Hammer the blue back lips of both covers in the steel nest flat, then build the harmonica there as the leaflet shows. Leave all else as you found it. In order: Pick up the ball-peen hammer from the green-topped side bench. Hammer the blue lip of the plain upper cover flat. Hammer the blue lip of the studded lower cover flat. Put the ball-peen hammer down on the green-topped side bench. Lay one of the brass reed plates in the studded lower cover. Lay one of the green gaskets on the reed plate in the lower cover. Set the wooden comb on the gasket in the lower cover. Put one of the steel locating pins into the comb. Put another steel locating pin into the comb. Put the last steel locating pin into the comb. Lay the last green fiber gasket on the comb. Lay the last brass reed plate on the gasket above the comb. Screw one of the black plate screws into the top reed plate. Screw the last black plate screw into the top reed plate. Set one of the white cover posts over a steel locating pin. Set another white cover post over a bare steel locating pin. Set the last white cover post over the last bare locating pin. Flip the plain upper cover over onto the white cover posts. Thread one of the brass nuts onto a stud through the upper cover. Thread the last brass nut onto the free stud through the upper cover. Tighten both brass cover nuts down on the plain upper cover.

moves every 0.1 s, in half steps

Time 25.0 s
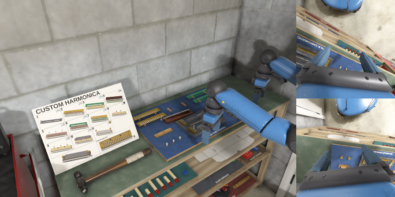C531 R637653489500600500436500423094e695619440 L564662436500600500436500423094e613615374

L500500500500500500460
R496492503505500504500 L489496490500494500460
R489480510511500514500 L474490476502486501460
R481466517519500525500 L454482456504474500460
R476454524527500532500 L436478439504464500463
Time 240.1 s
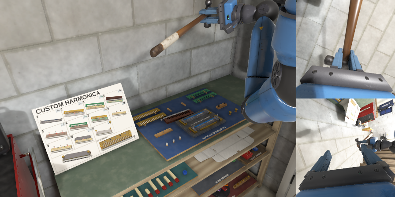C531 R625549506404527497503500400094e672595458 L554543478424512564477403491023e586601396

hold
hold
L485510484504492495500
L464528472510484487500
L443546457516478481500
R497502496 L428560446518470475500
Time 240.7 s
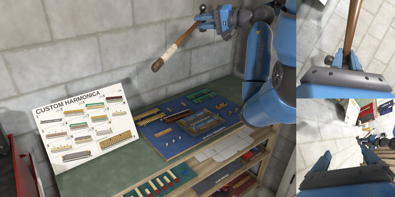C531 R625548506404527497503500400094e672595458 L547549473419515556470406481023e583604393

R492520489499508497500 L420570440520466472500
R487546481498518495500 L418572439522464473500
R482574472496526494500 L419572437523464471500
R479594466495534491500 L422572437523464471500
R477606460494538488500 L423574437521464470500
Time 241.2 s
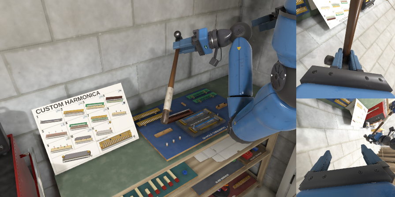C531 R621564501407533515483497401094e668610445 L524570457410530532457425450023e572613386

R476610458494540488500 L422574437521464470500
R475610459494540488500 L423572437523466471500
R475610459494540488500 L425574438523466471500
R478612458493540488500 L426574441521466470500
R479612459493540488500 L426574441521464470500
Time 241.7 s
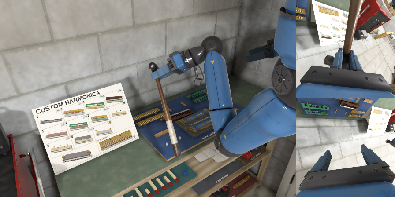C531 R614596490423544547446496416094e659629409 L503592440415552510461451422023e560618378

R479612459494540488500 L426572441523464471500
R480612458494540488500 L428572442522466473500
R484606459494538490500 L430572443522466473500
R487596463494534490500 L430574443521466470500
R489574471495526491500 L429572444521466470500
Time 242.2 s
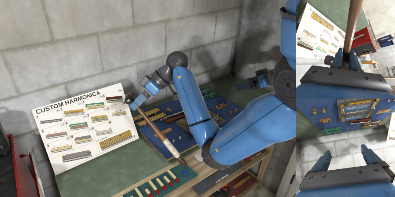C531 R608626479449554567419498441094e664631373 L482614424433574497481479404023e548621369

R493548481498518495500 L429572444523464471500
R498524490499510497500 L430572447523464471500
L430570447523466471500
L430568447523466471500
L430568447523466471500
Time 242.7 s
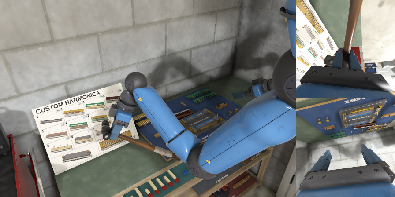C531 R607632476457556571415500448094e668630370 L461636409459591496513502401023e535620361

L429568449522466473500
L431568450522466473500
L435562454521468474500
L440554458520472476500
L453540469515478483500
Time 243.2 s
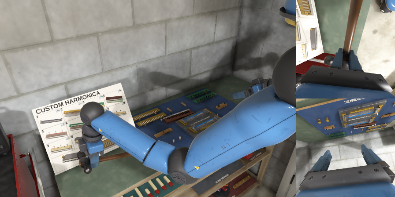C531 R607632476457556571415500448094e668630370 L444653396482598505543512411023e521615355

L470524479510486489500
L486508491504494495500
hold
hold
R502500501
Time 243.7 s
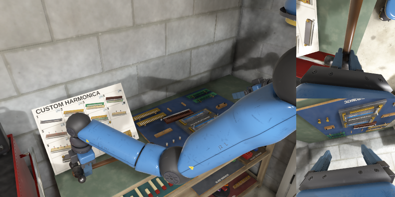C531 R607632476457556571415500448094e668630370 L438659392489599510553514416023e517613353

hold
hold
B502500500
B509501500
B518501501
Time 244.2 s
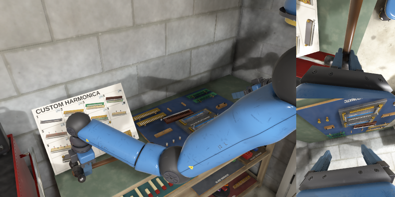C531 R607632477457556571415500448094e667630371 L438659393489599510553514416023e516613355

L498498504501500498500 B524501501
B526500500
B522500500
B514500500
hold
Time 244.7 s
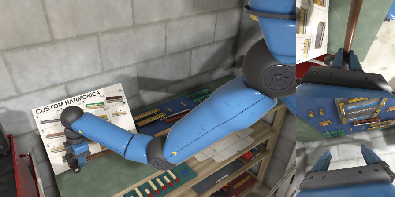C531 R599633489457557570415500448094e661630381 L430660405490599509553513416023e509613365

hold
hold
hold
hold
hold
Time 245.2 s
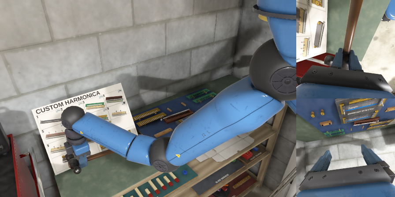C531 R601632486457556571415500448094e661630380 L432658402490599511553514416023e509613364

hold
hold
hold
hold
L503520499501500498500
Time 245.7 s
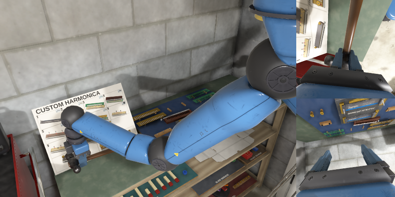C531 R600632487457556571415500448094e661630381 L431659403490599510553514416023e509613364

L501548503502500496500
L500564504504502495500
L500566504504502495500
L501566503504500495500
L502560501504500495500
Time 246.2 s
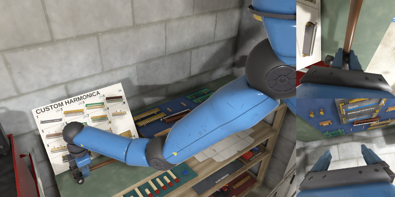C531 R600632487457556571415500448094e661630381 L431677404494599513553514416023e508612364

L503548499504502497500
L502534501503502499500
L502526501
L503520499
L501508498
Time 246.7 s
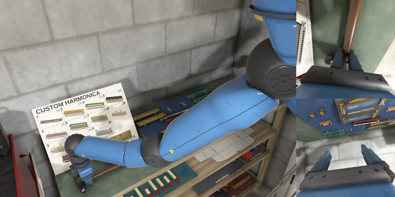C531 R600632487457556571415500448094e661630381 L432688404496599514552514416023e505610365

hold
hold
hold
L502502501498500499513
hold
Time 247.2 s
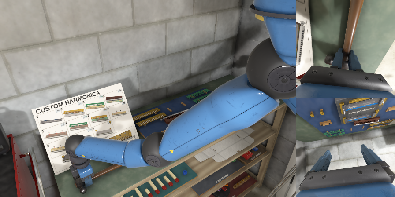C531 R600632487457556571415500448094e661630381 L431688404496599515552515416023e505610365

hold
hold
hold
hold
L501494498
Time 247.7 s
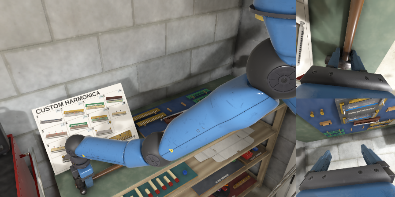C531 R600632487457556571415500448094e661630381 L432688404496599514552514416036e505609365

L499472497
L502450496500500500511
L509448500500510500500
L516460508500520500500
L524476516499530502500
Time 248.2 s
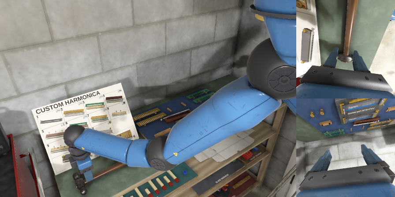C531 R600632487457556571415500448094e661630381 L434677405497599515543514411047e508612364

L528492520499536502500
L528500520499538502500
L526498519501538503500
L528500520501538503500
L528498520498538504500
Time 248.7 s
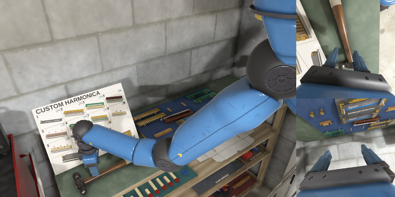C531 R600632487457556571415500448094e661630381 L441676410499599515511515402047e513615365

L528498520498538504500
L530498521499538502500
L531500519499538502500
L526498519499538502500
L526498519499538502500
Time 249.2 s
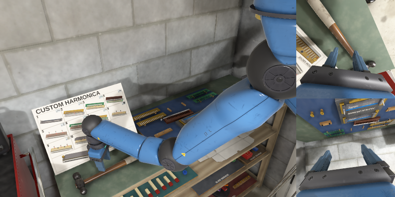C531 R600632487457556571415500448094e661630381 L450676416502599513471513405047e517617367

L528498520499536502500
L529500518501538503500
L529498518500538504500
L528498520498538504500
L528498520499538502500
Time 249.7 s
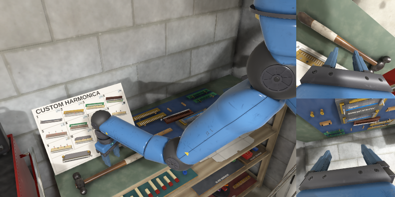C531 R600632487457556571415500448094e661630381 L457676422504599511438511422047e520618369

L526498519499536502500
L526498519499536502500
L529500518499538502500
L529500518499538502500
L526498519498538504500
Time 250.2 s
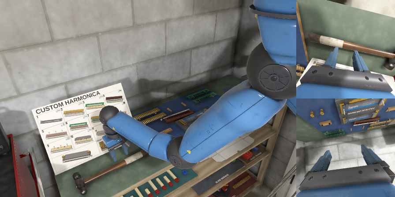C531 R600632487457556571415500448094e661630381 L465676427505599509414509449047e523619371

L528498520500538504500
L529498518501538503500
L526498519499538502500
L526498519499538502500
L528498520499538502500
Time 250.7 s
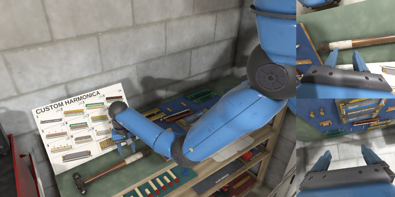C531 R600632487457556571415500448094e661630381 L472675432505600507402507480047e527620373

L526498519499538502500
L526498519498538504500
L526498519500536504500
L529498518501536503500
L529500518499538502500
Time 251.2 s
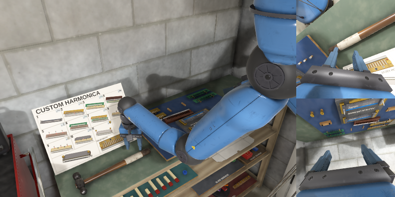C531 R600632487457556571415500448094e661630381 L480675438504600504402503520047e530620375

L526500519499538502500
L526498519499538502500
L526498519498538504500
L528498520498538504500
L526498519499538502500
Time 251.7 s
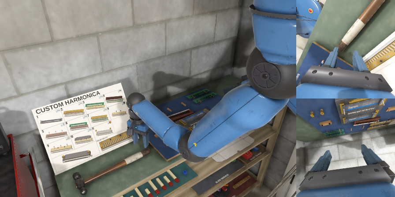C531 R600632487457556571415500448094e661630381 L488675443502600501416501554047e533620377

L526498519501538503500
L526498519501536503500
L526498519499536502500
L526498519499538502500
L524500516499534502500
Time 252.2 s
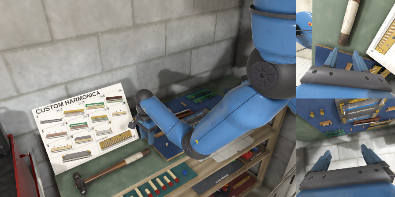C531 R600632487457556571415500448094e661630381 L494674448501600501438500579047e536620380

L518500513499526502500
L512498508499514502500
hold
L500500500
hold
B501500500
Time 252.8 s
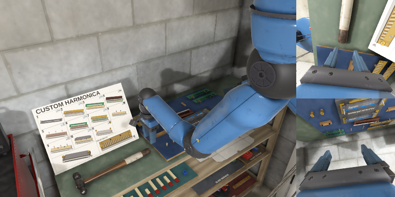C531 R600632487457556571415500448094e661630381 L497674450500600500448500586047e537620381

B504498500
B509494500
B515489500
L500500504500500500500 B521485500
B526482499
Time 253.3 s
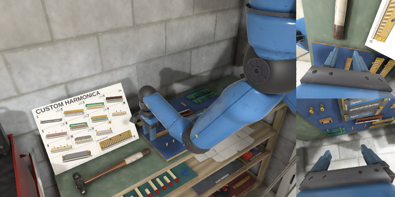C531 R600632494457556571415500448094e661630388 L497674457500600500448499586047e537620388

L502502505 B530479499
L501502503 B533477499
B535475500
B535475500
B534476500
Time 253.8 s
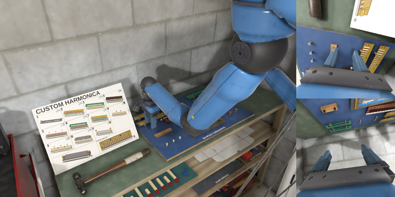C531 R602632515457556571415500448094e663630411 L499674478500600500448500586047e539620411

B533477499
B531479499
B527481500
B522484500
B517488500
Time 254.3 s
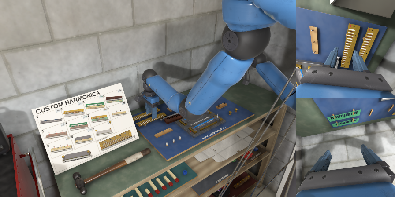C531 R604632538457556571414500448094e664630430 L501675500500600500448500586047e541620430

B512492500
B506496500
hold
hold
hold
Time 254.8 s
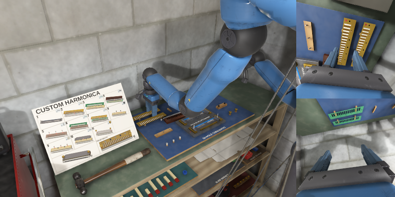C531 R604632541457556571414500448094e664630434 L501674504500600500449500586047e541620434

hold
hold
hold
hold
L499516497
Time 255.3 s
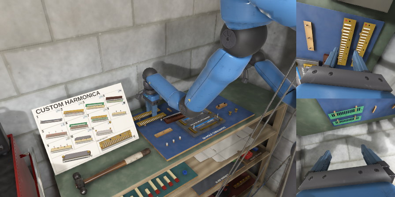C531 R604632541457556571414500448094e664630434 L501674504500600500449500586047e541620434

L498532495
L500536496
L498532499
L500526500
L500520500
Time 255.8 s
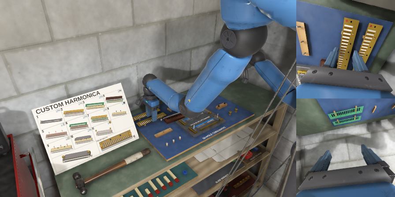C531 R604632541457556571414500448094e664630434 L501683503500600500449500586047e541620434

hold
L500502500
L500500500500500500496
hold
hold
